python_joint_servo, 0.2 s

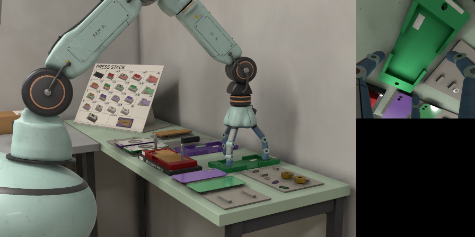R joints 34 30 99 9 42 72, 402 -287 36, 0 0 -100, -38 -93 0, 125, tips 0 -70 147, 61 35 146, -61 35 147. Torso joints 206. Base. Camera -693 -953 374, 76 62 -17, 63 -78 -2
arm.servo_j([0.594, 0.526, 1.730, 0.150, 0.740, 1.259])
arm.gripper.move(0.125)
arm.move_thumb(0.000, -0.070, 0.147)
arm.move_index(0.061, 0.035, 0.146)
arm.move_middle(-0.061, 0.035, 0.147)
torso.move(0.206)
base.move(0.000, 0.000, 0.000)

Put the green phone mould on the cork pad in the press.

arm.servo_j([0.595, 0.532, 1.728, 0.151, 0.735, 1.261])
arm.move_middle(-0.061, 0.035, 0.146)
